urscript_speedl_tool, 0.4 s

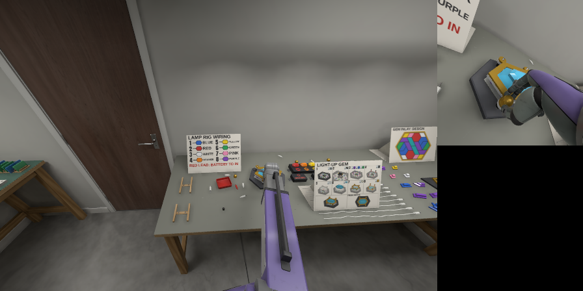R 318 766 690, -1 100 -1, 39 1 92, 18, tips 15 32 121, 24 64 123, 7 65 122, -8 29 68, -17 30 59. Base. Camera 1703, 0 57 82, 100 0 0

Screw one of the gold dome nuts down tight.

speedl(in_tool([0.001, 0.001, -0.002, -0.02, 0.01, 1.90]), a=5)
rq_move(246)
set_thumb([0.000, 0.000, 0.000])
set_index([0.000, 0.000, 0.000])
set_middle([0.000, 0.000, 0.000])
set_ring([0.000, 0.000, -0.007])
set_little([0.000, 0.003, -0.004])
set_base([0.000, 0.000, 0.000])
